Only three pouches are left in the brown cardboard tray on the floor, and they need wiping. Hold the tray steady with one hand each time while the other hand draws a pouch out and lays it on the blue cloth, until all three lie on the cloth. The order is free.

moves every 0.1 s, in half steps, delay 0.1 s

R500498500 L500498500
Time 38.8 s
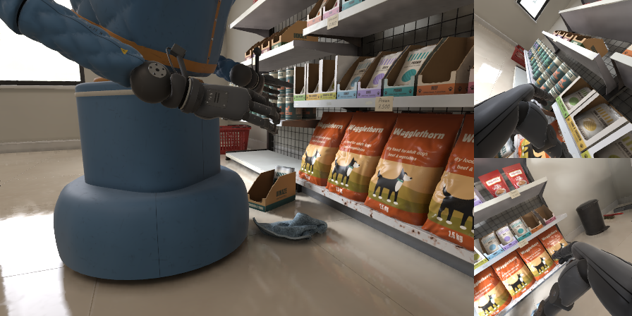C510 R507505411541541581590498456096t517487622i529606624m506607625r482607621e404444369 L544483529595522523525495403096t517513622i529394624m506393625r482393621e463443547

R498504500e508504487 L500504500
R498518502e514510472 L498518502e504514499
R498528502e519520464 L498528502e504522499
R500526500e519520466 L500526500e504522499
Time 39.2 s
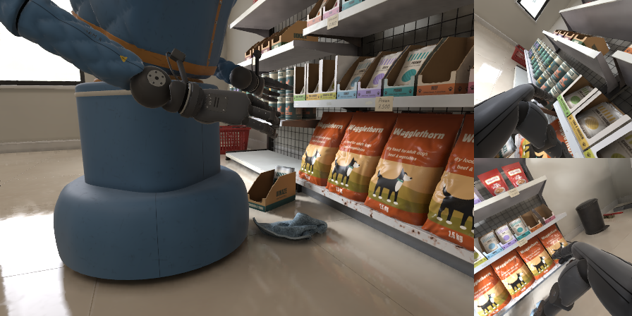C510 R507509411541541581590498456096t517487622i529606623m506607625r482607621e407446364 L544487529595522523525495403096t517513622i529394624m506393625r482393621e464446547

Re516510474 L500512500
R500498500
hold
hold
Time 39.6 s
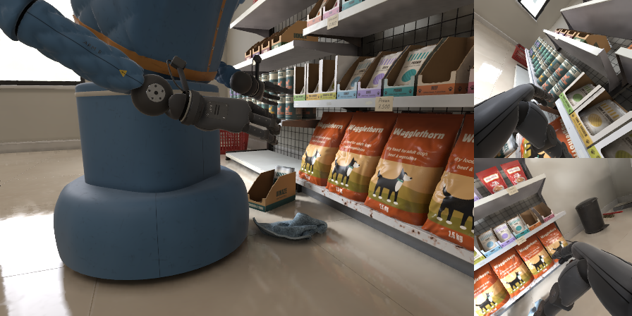C510 R507510411541541581590498456096t517487622i529606623m506607625r482607621e408448361 L544488529595522523525495403096t517513622i529394624m506393625r482393621e464447547

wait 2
Lt500502500i500497499m500499500
Lt500508496i501490495m500494497r500497499
Lt500516491i502483489m500487492r499492495
Lt500520488i502479485m500480486r498482488
Lt500516489i502485488m500485489r498480486
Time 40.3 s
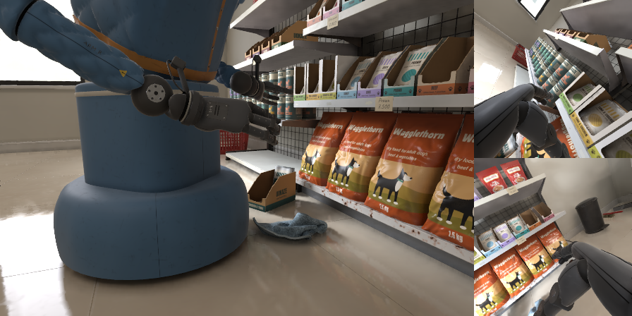C510 R507510411541541581590498456096t517487622i529606623m506607625r482607621e408448361 L544489529595522523525495403096t517524616i530382618m506384620r481388618e464447547

Lt500510492i501492492m500491493r499486489
Li500497497m500494495r499493494
Li500499498r500497497
Li500499499
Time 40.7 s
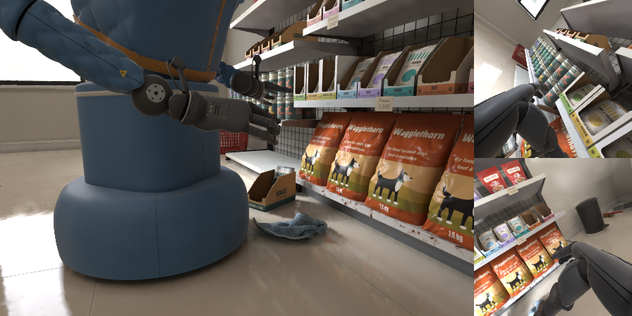C510 R507510411541541581590498456096t517487622i529606623m506607625r482607621e408448361 L544489529595522524525495403096t517537607i532371607m506371609r480371605e464447547

L502500498500502500500r500499499
L511504493504512501500
L522510483510524503500
L534520472517540506500
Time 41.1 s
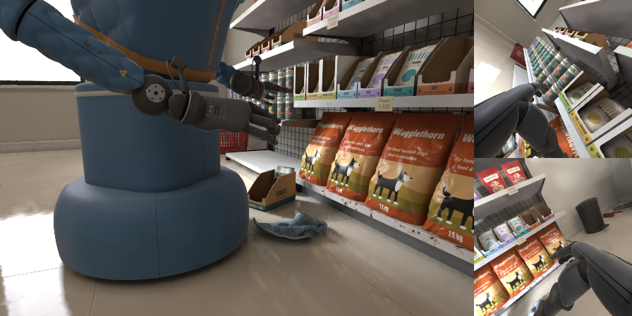C510 R507510411541541581590498456096t517487622i529606623m506607625r482607621e408448361 L545489528596522520522496402096t517537607i532370607m506369608r480369604e465447548

L542530459523554507500e536502531
L543542447531566510500e544500536
R500498500 L536556440541578514500e557498544
L524572441550586517500e564492551
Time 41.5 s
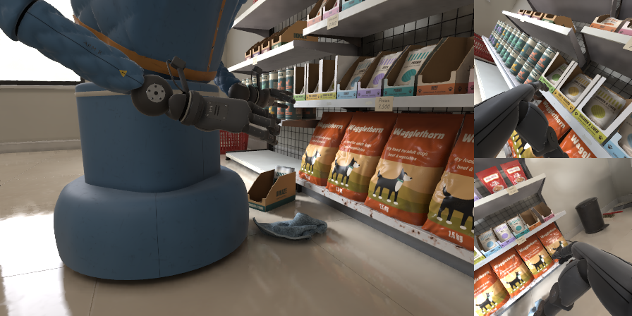C510 R507510411541541581590498456096t517487622i529606623m506607625r482607621e408447361 L554496518596527487483514402096t517537607i532370606m506369608r480369604e473448554

L507588450560590520500
L490604472566594521500
L475616503572594522500
L466620540578590523500
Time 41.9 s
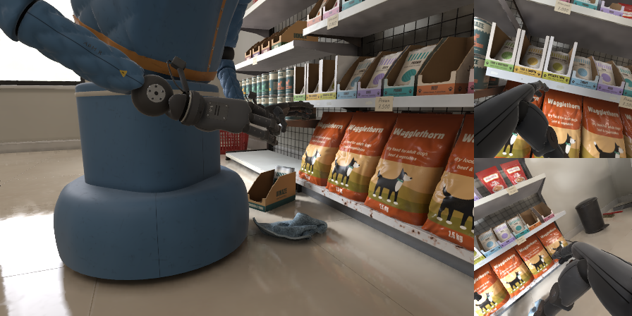C510 R507510411541541581590498456096t517487622i529606623m506607625r482607621e409448361 L554520507561558446421544457096t517537607i532370606m506369608r480369604e493444568

L461614579580584521500
L465602612578576521500
L474584634574566518500
L485560641566556517500
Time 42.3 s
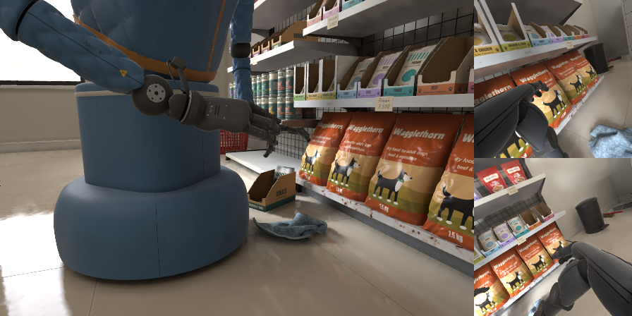C510 R507510411541542581590498456096t517487622i529606623m506607625r482607621e408448361 L545546526521592468412532536096t517537607i532370606m506369608r480369604e509437575

L492538634557544514500
L501522611545532510500
L501510579531520508500
L503502541516510504500
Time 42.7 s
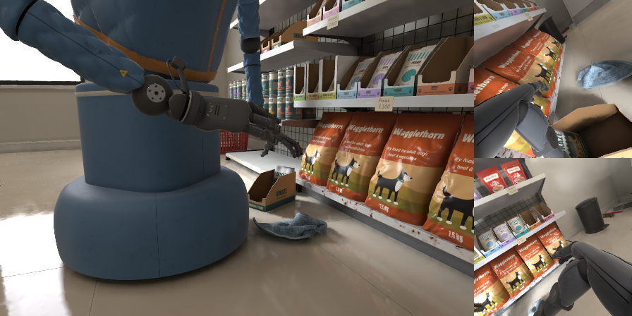C510 R507510411541542581590498456096t517487622i529606623m506607625r482607621e408448361 L544554555507600502427504568096t517537607i532370606m506369608r480369604e517432578

L500498512506504501500
hold
hold
L498498500
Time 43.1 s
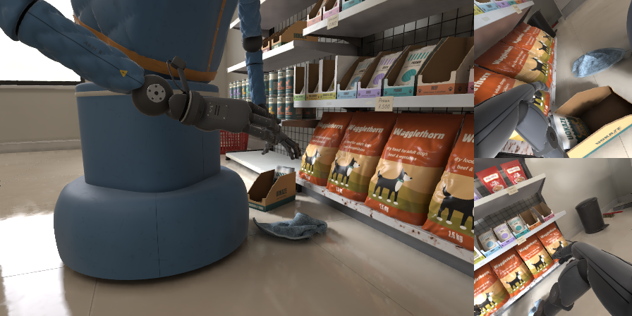C510 R507510411541542581590498456096t517487622i529606623m506607625r482607621e408448361 L544554558506600506429500571096t517537607i532370606m506369608r480369604e517431578

hold
R498504498498500502500t500504501i500496501m500496500r500496500 L501510496t500496502i499505504m500505504r501505504
R499518492491500505500t500509502i499491501m500490500r501490500 L501542490t500493507i499511509m500511509r501510509
R500536486485498510500t500510501i499489501m500488500r501488500 L502564484t500490509i499507506m500507505r501506505
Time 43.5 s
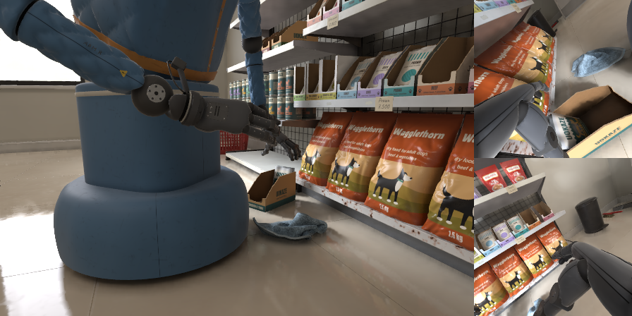C510 R507511410540543581590499456096t517489623i529603624m506605625r482604621e409448361 L544557558506600506429500570096t517535607i532373609m506371610r480372606e517432578

R499550480480498515500t500512501i499488500m500488500r501489500 L504560486t500489507i500507504m500505502r501506505
R497558475477498519500t500512500i499488500m500488500r501488500 L503550494t500499501i500502502m500503502
R497562475475498519500t500511500i499488500m500488500r501488500 L500546500t500497502m500501502r500504503
R499552480480498515500t500511500i499488500m500488500r501488500 L498536500t500491504i500506503m500502501
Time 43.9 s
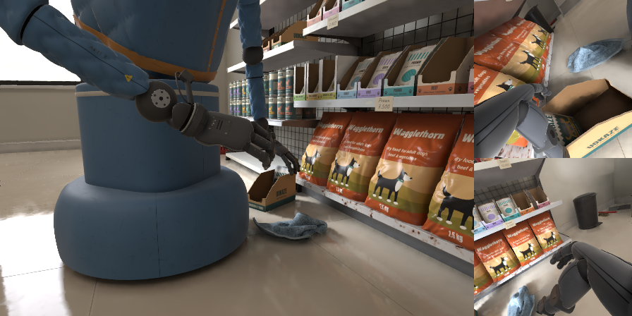C510 R507524405533560573590503457068t517504624i527588625m506589625r484589621e411449360 L544570555506600506429500570096t517526615i531380615m506379615r481379613e517446567

R497526490489498509500t500511500i499488500m500488500r501488500 L500518498t500503498i500502501m500500501
Rt500510500i499488500m500488500r501488500 Lt500501500i500502501
R500498500t500509500i499490500m500488500r501489500 Lt500501500i500501501m500501501r501505503
Rt500509500i499494500m500495500r500495500 Lr500501500
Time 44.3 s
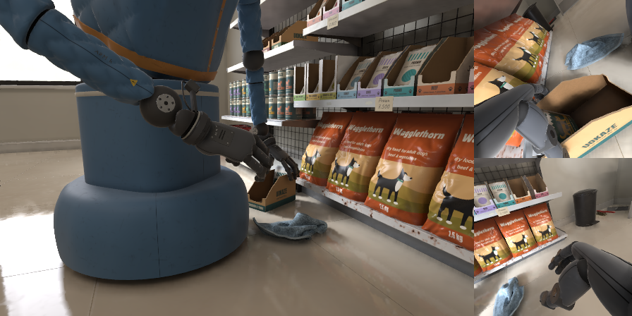C510 R507530403529567569591505458038t517518624i526571625m506572625r485572621e413451360 L544574555506600506429500570096t517525616i530383617m506379616r481382614e517452561

Rt500502500i500498500m500499500r500496500 Lt500497501i500503501m500503500r500499499
Rt501511498i499492498m500496499 L500496500500502500500t500501499i500498499m500501501
R498496500t500502500i500499500m500498500 L498494502t500502499
Rt500506498i500496499m500498499
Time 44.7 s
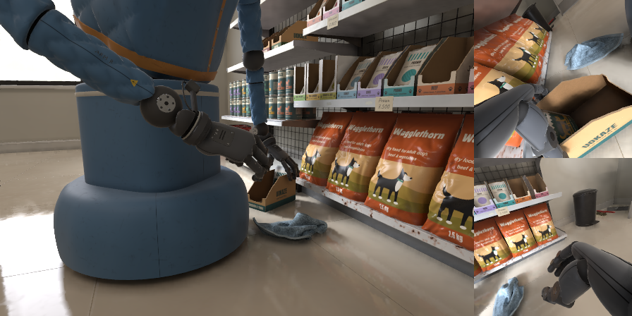C510 R507529403529566569591505458024t518526623i525565624m506568624r485569621e413451360 L544574555506600506430500571096t517524616i530383617m506381617r481381614e517452561

Rt501515496i500494498m500496498
R500496502t499500500i500502500m500500501
Rm500501501
Lt500499500i500501501m500502501r500501501
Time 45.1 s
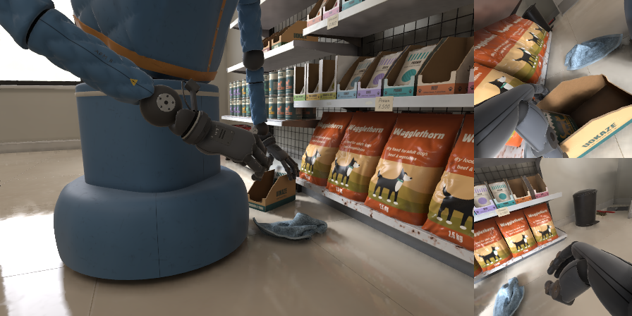C510 R507529403529566569591505458017t517532622i525564623m506567624r486568621e413451360 L544574555506600506430500571096t517525616i530382616m506381617r481381614e517452561

Rt500496501 Lt500496501i499504503m500505503r500504503
Lt500495501i499505503m500505503
Lt500495502i499506503m500505503r501505503
Lt500495502i499505503m500505503r501505503
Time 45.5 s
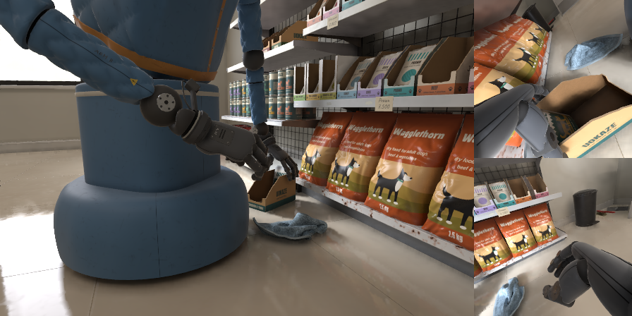C510 R507529403529566569591505458026t517526623i525568624m506568625r486568621e413451360 L544574555506600506430500571096t517521617i530386619m506386620r481385616e517452561

Lt500496503i500499500m500504503r501505503
Lt500497502m500504503r500504503
Lt500497502i500499499m500505502r500505503
L500498500t500495502m500506501r501505502
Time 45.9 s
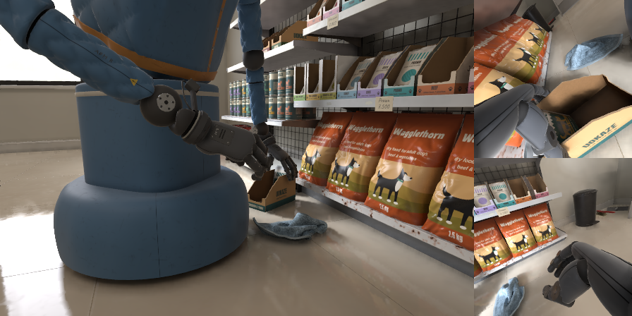C510 R507529403529566569591505458026t517526623i525568624m506568625r486568621e413451360 L544574555506600506430500571096t517517620i530386619m506391624r482391620e517452561

Lm500506500r501506501
Lm500501500r500505500
Lt500495501i500504502m500502501r500501500
Lt500488503i500508503m500504501r500502501
Lt500481504i499511504m500507502r500504501
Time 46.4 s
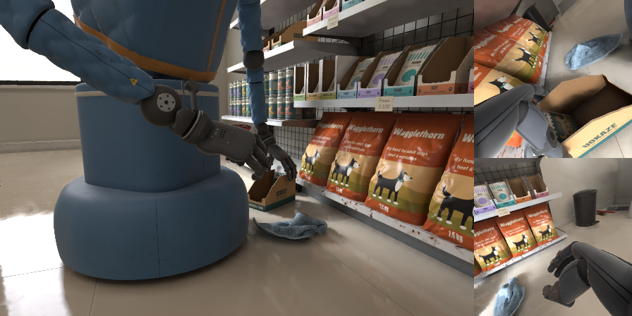C510 R507529403529566569591505458026t517526623i525568624m506568625r486568621e413451360 L544574555506600506430500571096t517512622i530389620m506394625r482394621e517452561

Lt500484503i500509503m500507501
Lt500485503i500508503m500508501
Lr500504501
Li500507503r500505501
Li500508503
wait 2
Le512500498
hold
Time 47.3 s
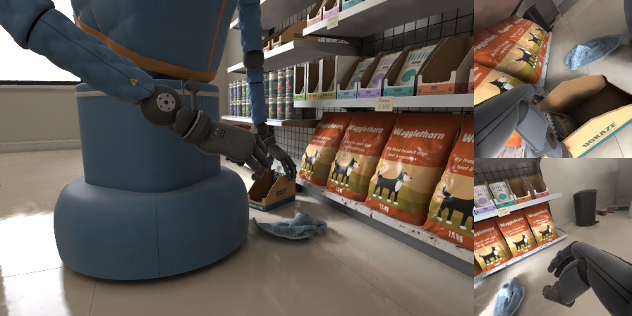C510 R507529403529566569591505458026t517526623i525568624m506568625r486568621e413451360 L544574555506600506430500571096t517510622i530389621m506395625r482395621e518452561

Le517500496
Le521500497
hold
R498502498500500502500 L500494498e516496502
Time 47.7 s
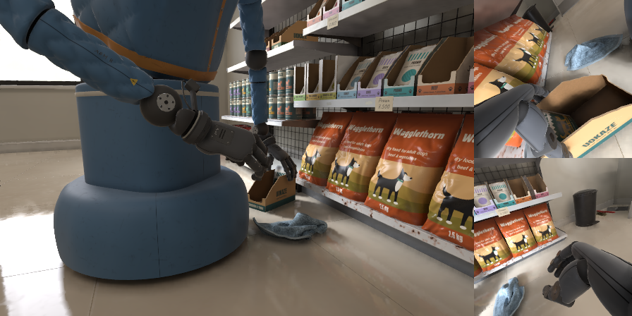C510 R507529403529566569591505458026t517526623i525568624m506568625r486568621e413451360 L544574555506600506430500571096t517510622i530389621m506395625r482395621e521451561

R499516492493500505500 L499474494500498500500
R500534486485500510500 L502450486
R498548482480498515500 L503428476t499486503i500508503r500505501
R499558476475498519500 L507418461500498500500
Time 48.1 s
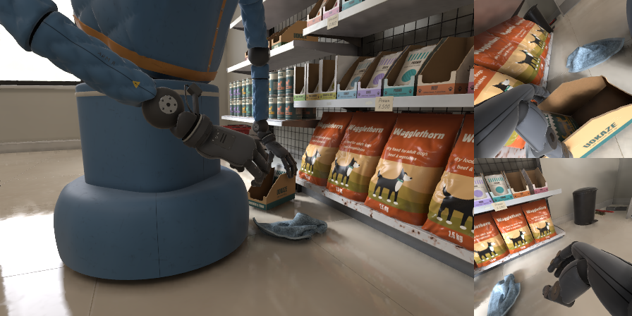C510 R506535401524573564590507458026t517526623i525568624m506568625r486568621e416453361 L544567553506600506429500570096t517509622i529390621m506395625r482396621e524441570

R500566474473498521500 L511432437500496500500
R499566476473498521500 L512458415498496500500i501506502r500505501
R499554478478498517500 L511478405498494500500e499508496
R498538486484498514500 L513488403500494498500i501506502r500505501e502524484
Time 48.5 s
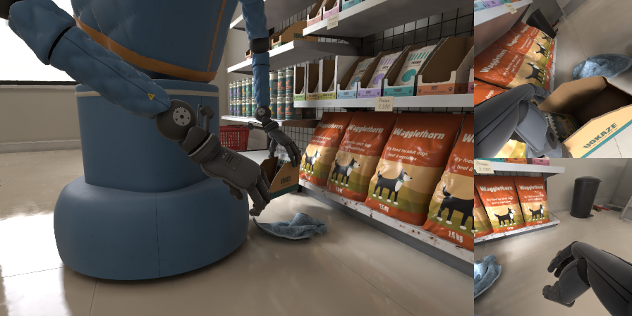C510 R506550395511587549590512457026t517526623i525568624m506568625r486568621e422458364 L547555539505600506427499568096t517511622i529391621m506396625r482396621e524434575

R499520492491498507500 L513492401500494498500i501506502r500505501
R498506498496500501500 L513492401498494500500i501505502r500505501
R500498500 L515492403498494500500i501505501r500505501
R500496502500500500500 L513492403500494498500t499485502i501505501r500505501
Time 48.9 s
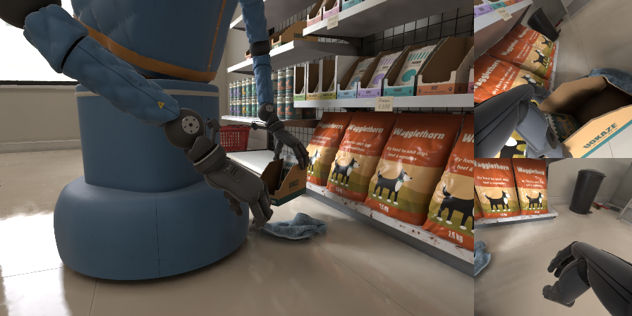C510 R506554393507590544589514457026t517526623i525568624m506568625r486568621e423459365 L550555517505600506423500564096t517511622i529391621m506396625r482396621e525441569

L513492403500494498500i501505502r500505501
R500498500 L513494405500492500500i501505502r500505501
L509494404500492500500t499489502i501506502m500509501r500506502
L499496403500494500500i501508503r500507502
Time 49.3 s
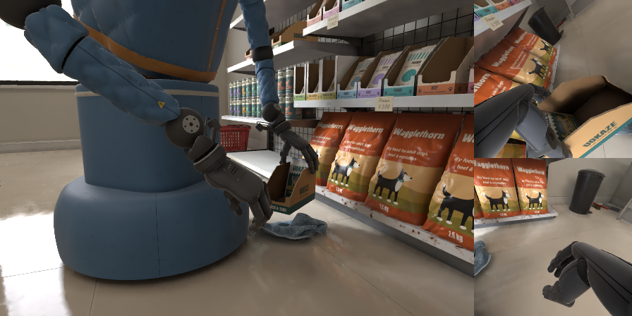C510 R506554393507590544589514457026t517526623i525568624m506568625r486568621e423459365 L553554496505600506420500559096t517507623i530389620m506395625r482395621e527450560

L487498403500494498500t498490502i501508503r500507502
L474502408500492498500i501507503r500506501
L466504409500492500500i501507502r500505501
L466504409500492500500t499487502i501506502m500508500r499505501
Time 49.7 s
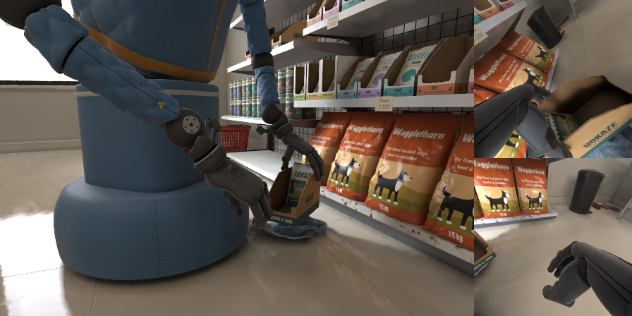C510 R506554393507590544589514457026t517526623i525568624m506568625r486568621e423459365 L550555477505600507417500556096t517510622i529390621m506395625r482396621e525458550

L464504410500492500500i501505501r499505501
L464504410500492500500i501505501r499505501
L464504410500492498500i501506502r499506501
L464508410500492498500t499489502i501506502m500509501r499506502
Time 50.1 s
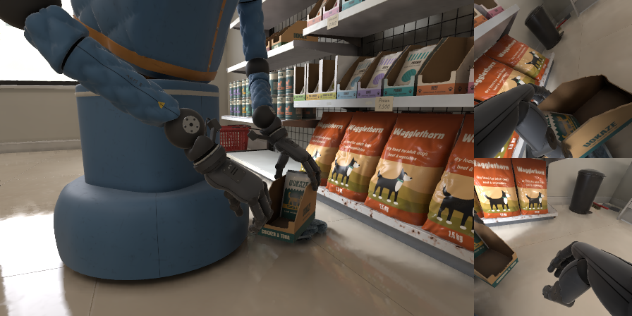C510 R506554393507590544589514457026t517526623i525568624m506568625r486568621e423459365 L541557455504600507413500550096t517508623i529391620m506395625r482395621e517468529

L465522417500492500500i501506502r499507502
L470538423500492500500i501506502r499507502
L477550442t499489502i501506502r499506501
L483554461498498500500i501505502r499505501
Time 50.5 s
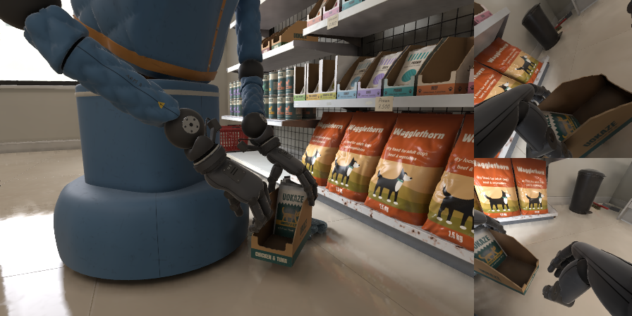C510 R506554393507590544589514457026t517526623i525568624m506568625r486568621e423459365 L534564437504600508410500544096t517509623i529391620m506395625r482395622e511471507

L490542483500498500500t500483503i499510504m500512500r500502500e503494436
L495522495t500480504i499513506e509494461
L502510500e511496479
L500506502e508498487
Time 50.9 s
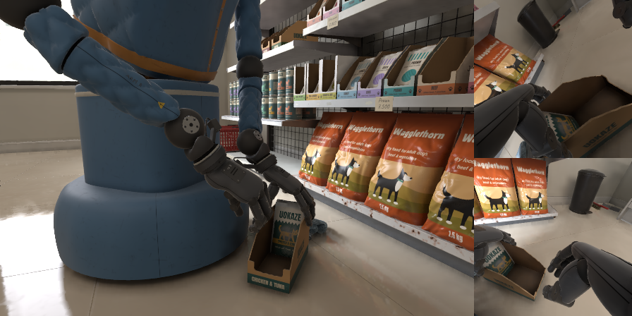C510 R506554393507590544589514457026t517526623i525568624m506568625r486568621e423459365 L533572433504600508410500544096t516511622i530389621m506396625r482396621e512470497

Lm500509500
L499506504
hold
Lt503476505m500507500
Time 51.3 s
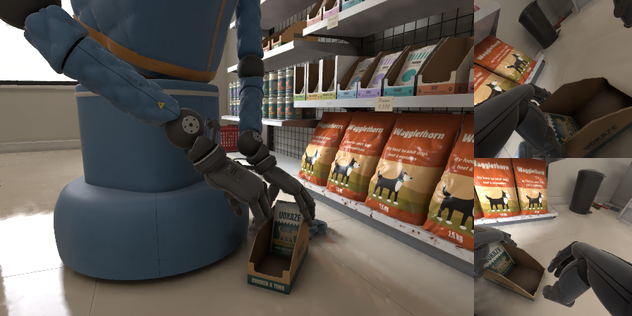C510 R506554393507590544589514457026t517526623i525568624m506568625r486568621e423459365 L533572433505600507410501543096t515513622i530389621m506397625r482396621e512470497

L500496500500500500500
hold
hold
hold
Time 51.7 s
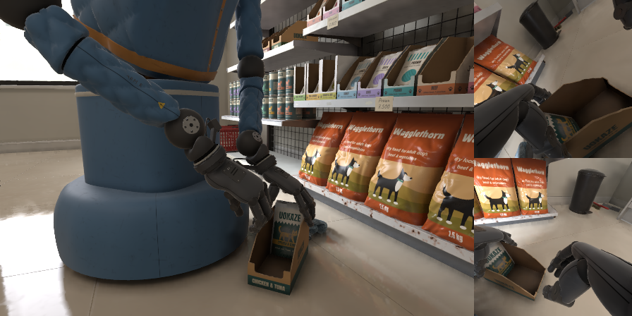C510 R506554393507590544589514457026t517526623i525568624m506568625r486568621e423459365 L533572433505600506410502543096t516512622i530389621m506397624r482396621e512470498

L500496500500500500500
hold
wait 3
R504516519t500501500i500501500r500498500 Lt501488503i499507503m500504500
R509536538500498500500t500506499i500498500m500498500 Lt499500500i500501500m500501500r500500499
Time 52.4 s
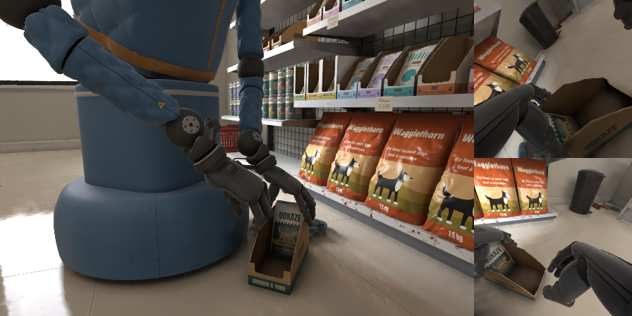C510 R506555394507590544589514457026t517526623i525568624m506568625r486568621e423459365 L533572433505600506410502543096t517512622i530389621m506397624r482396621e512470498

R515554552t500502500i500499500 Lt500501499i500499499m500499500r500499500
R517566557498498500500t500504500 Lt500501499i500499499m500498500r500498500
R513564554498498500500t501509498i500496499m500497499 Lt500501499i500497498m500498500r500497500
R510556544t501500500i500500501m500499500 L500498502t500503498i500497498m500497500r500497499
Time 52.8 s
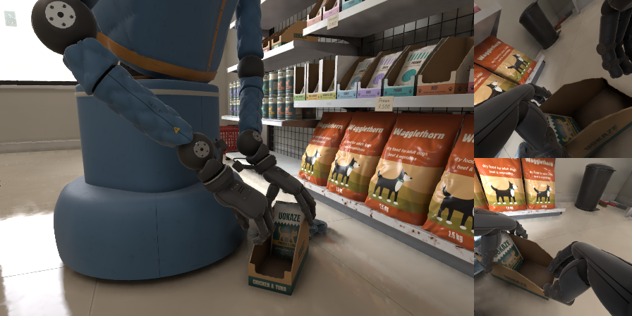C510 R509568405506590544590514459020t517530623i525567624m506566625r486566621e430466377 L533572433505600506410502543096t517514621i530388620m506395624r482395621e512470498

R508550533t500496501i500500501 Lt500509496i501494496m500488495r499490495
R505544525 Lt500510496i501494496m500487493r499491495
R502534518m500501500 Li500496497r499490494
R500522514 Li500499499
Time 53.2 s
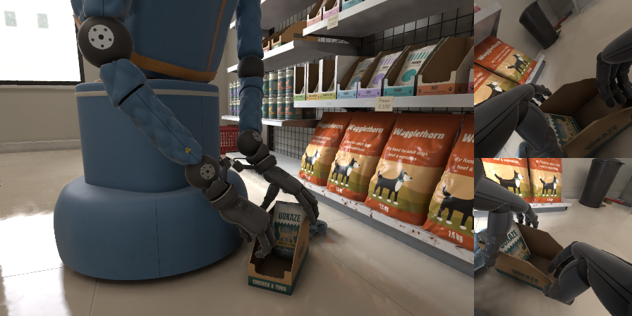C510 R510579412506590544590514459021t517528624i525566625m506565624r486566621e441470390 L533572433505600506410502543096t516523617i530382616m506384619r481386617e512470498

R501510508500500500500
hold
hold
hold
Rt500504500i500496500m500498500r500497500 L500468502502502502500t500499500i500503502m500503502r500503502
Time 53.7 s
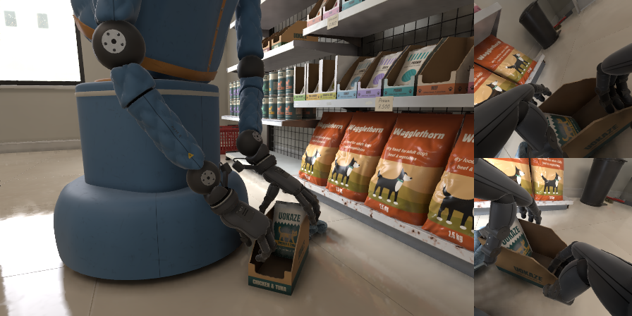C510 R511581413506590544590514459022t517528624i525566625m506566624r486566621e445471394 L533572433505600506410502543096t516525616i530381616m506381617r481381614e512470498

Rt500506500i499494500m500495500r500495500 L499436504504502503500t501493503i499509506m500508506r501508505
Ri499493499r500495500 L499420504t501489505i499512507m500512507r501512507
Rt500505500i499493500m500495500r500494500 L500420502t500490505i499513507m500512505r501512505
Rt500505500i499494500m500495500r500494500 L500448502i499514504m500513502r501511503e510500528
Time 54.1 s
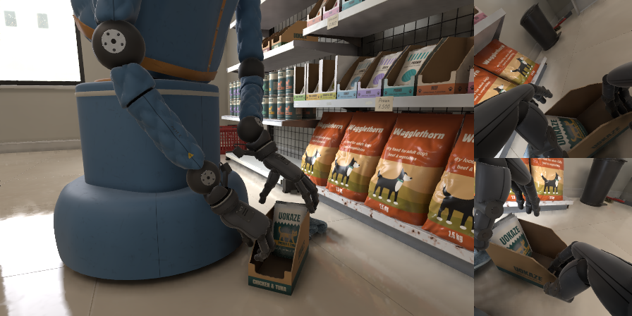C510 R511581413506590544590514459013t517532624i525561625m506562624r486562621e445471394 L532561434504600508410500544096t517520619i530388621m506388622r482388618e513471508

Rt500505500i500495500m500495500r500494500 Lt500498501i499511502m500512501r501510501
Rt500505500i499494500m500495500r501494500 L500496500t500494502i499509501m500512500r501512500
Rt500505500m500495500r501494500 Lt500490502i499509500m500512500r501512500
Rt500501499i500497499m500495500r500499499 Lt500489502i499511500m500512500r501512500
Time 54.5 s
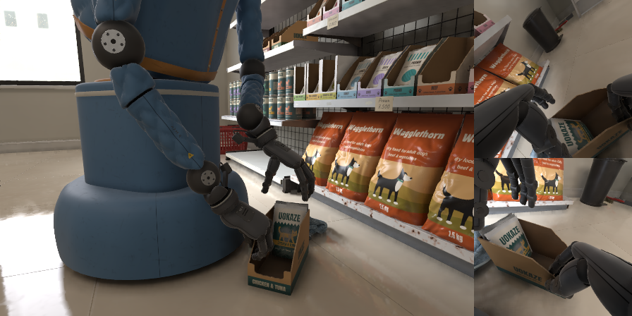C510 R511581413506590544590514459001t517538624i524554626m506556625r487556622e445471394 L532555434504600508410500544090t517512622i528405625m506406625r483405621e514471511

Rt500505498i500495498m500500499r500497499 Lt500491501i499511500m500512500r501512500
Rt501512496i499493498m500499499r500497499 Lt500490500i499511500m500512500r501512500
Rt502519493i499492497m500498498r500498499 L503496494498502498500t500489500i499511500m500512500r501512500
Rt502520493r500498499 L506492487495506495500t500490500i499511500m500512500r501512500
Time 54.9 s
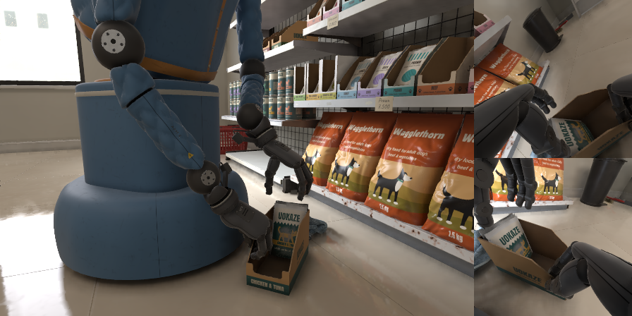C510 R511581413506590544590514459000t517536624i524551625m506554624r487553621e445471394 L532555434504600508410500544066t517500624i527417625m506419625r484418621e514471511

Ri499491496r500497499 L509486477491512491500t500490500i499511500m500505500r501507500e500500500
Ri499490496m500497499r500497499 L512482469487518488500t500490500i499506500m500505500r500505500e498500500
L512478459486524486500t500490500i500504500r500503500e500500498
L510474453484528482500t500489500e503500496
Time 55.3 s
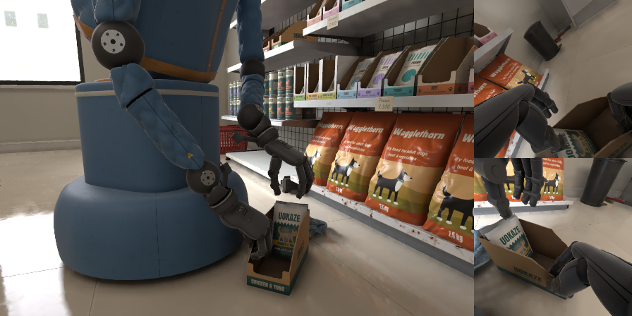C510 R511581413506590544590514459000t516538624i524552625m506554624r487554621e445471394 L535553429510599501414508551042t517487624i526430625m506429625r485429621e514471511

L505470446483534478500t500498499i500503499e501500496
L500466441481540475500t500494499i500505499m500503499e501500496
L492462440481546475500t500496500i500500499m500501500e503500496
L482462441483550474500t500494500i500501500m500501500e503500496
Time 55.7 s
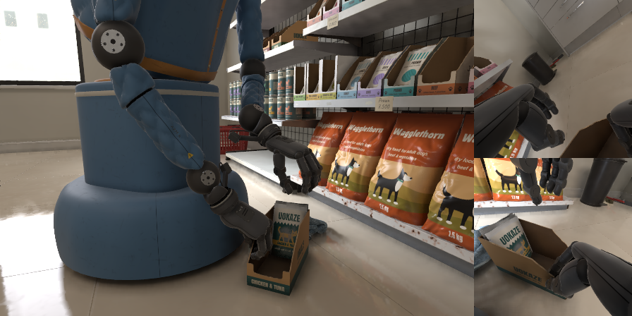C510 R511581413506590544590514459000t516538624i524552625m506554624r487554621e445471394 L536546415525595482437531571029t517478623i525434624m506432624r485431621e514471511

L471464446486554472500t500499500i500497500m500499500e503500496
L466468453487554474500t500499500m500499500e502500500
L468470465489548480500e503500504
L472474480489544488500e503498508
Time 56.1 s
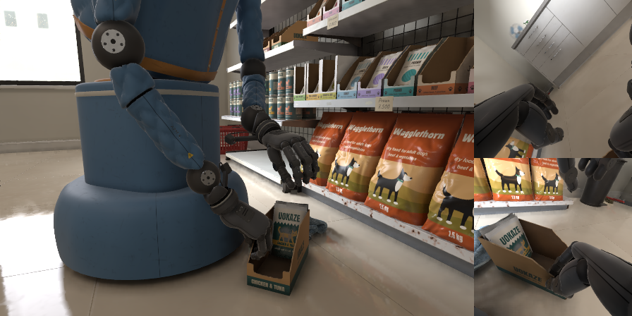C510 R511581413506590544590514459000t516538624i524552625m506554624r487554621e445471394 L530538403532586461476547585027t517475623i525431624m506432624r485431621e514471511

Rt503517494 L475482493493542491500e502498512
L477496505501540492500e504500513
L480506515509538493500e506500513
L485514524515534494500e506498513
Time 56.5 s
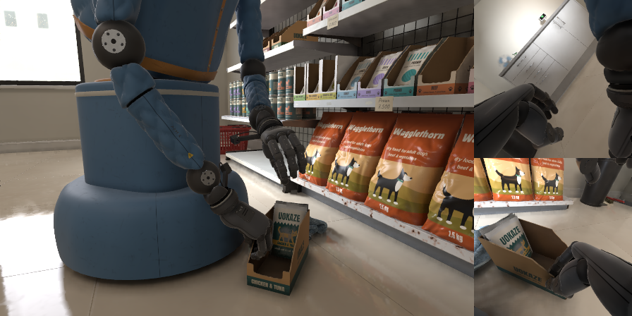C510 R511581413506590544590514459000t516538624i524552625m506554624r487554621e445471394 L525536401525583451503550587027t517475624i526431624m506431624r485431621e514471513

L487522535519532492500e505498511
L496536548527530492500e504498513
L505538553530524490500e507500511
L511536554532520490500e505500509
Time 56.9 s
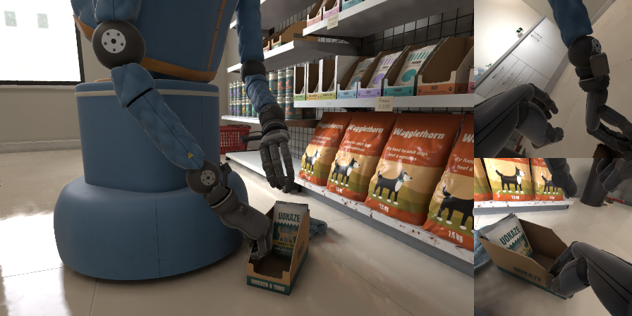C510 R511581413506590544590514459000t517538624i524552625m506554624r487554621e445471394 L523543410518590460529534590027t517475624i526431624m506431624r485431621e515471517

L517536557532514490500e503500508
L521532555531510492500e503498506
L523526554529506492500e503498506
L524520548525504491500
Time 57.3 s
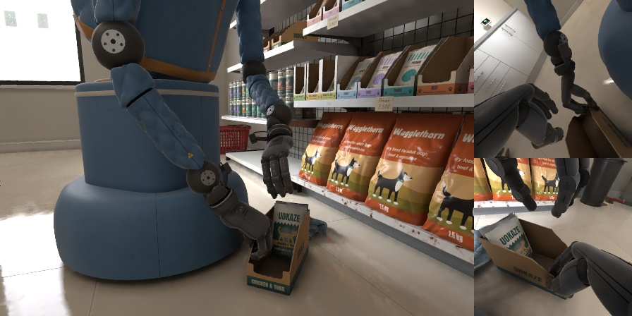C510 R511581413506590544590514459000t517538624i524552625m506554624r487554621e445471394 L527551423521596481540510591027t517475624i526431624m506431624r485431621e515470519

L523518541521502493500
L520512533517500494500
L513508526513500496500
L508502515508500497500
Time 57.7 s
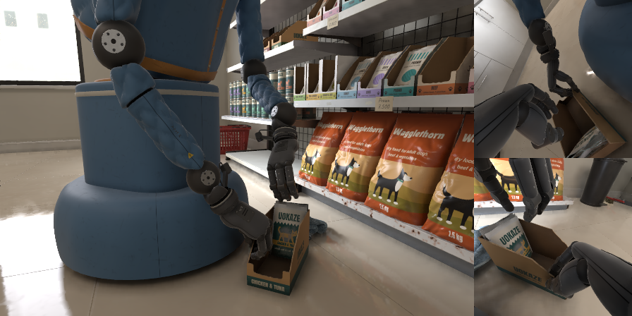C510 R511581413506590544590514459000t517538624i524552625m506554624r487554621e445471394 L532555432526596495541494591027t517475624i526431624m506431624r485431621e515470520

hold
hold
L498498500
Rt504517494i499491496m500497498r500496498
L499500504t500503500i500498501m500497500r500497500
